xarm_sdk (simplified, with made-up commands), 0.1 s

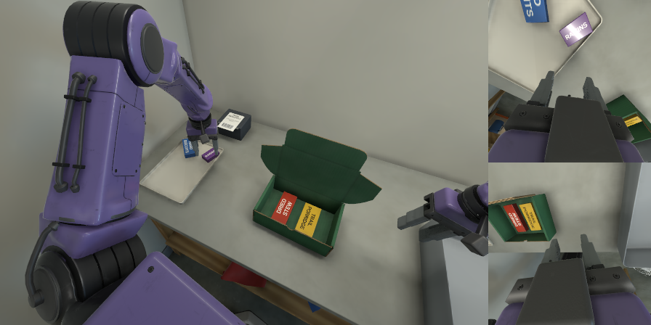R 503 -161 200, -3 25 -97, 10 -96 -26, 42. L 483 457 118, 0 -1 -100, 62 -79 1, 58. Base. Head 34 49. Camera 115 44 663, 55 37 -75, 56 -83 0
right.set_servo_cartesian([503.1, -160.8, 200.4, -165.2, 0.0, 6.0])
right.set_gripper_position(383)
left.set_servo_cartesian([482.7, 456.9, 118.0, 179.7, 0.5, 38.2])
left.set_gripper_position(527)
base.move(0.0, 0.0, 0.0)
head.move(34.2, 48.6)

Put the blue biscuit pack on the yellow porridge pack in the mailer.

right.set_servo_cartesian([503.2, -160.4, 200.4, -165.2, 0.1, 6.0])
left.set_servo_cartesian([505.6, 542.3, 112.8, 180.1, -0.1, 45.2])
head.move(34.1, 48.6)
